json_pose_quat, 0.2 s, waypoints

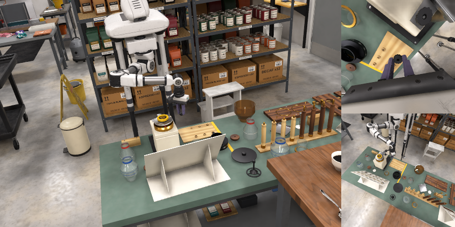R 612 137 187, -1 0 -100, -67 -74 1, 23. Base. Camera 2274 -205 1117, -87 14 -48, 23 97 -12
{"arm": {"position": [0.612, 0.137, 0.187], "rotation": [0.002, 0.934, -0.357, -0.006], "gripper": 0.023}, "base": [0.000, 0.000, 0.000]}

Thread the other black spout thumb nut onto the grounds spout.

{"arm": {"position": [0.621, 0.052, 0.239], "rotation": [0.000, 1.000, -0.027, -0.006], "gripper": 0.000}}
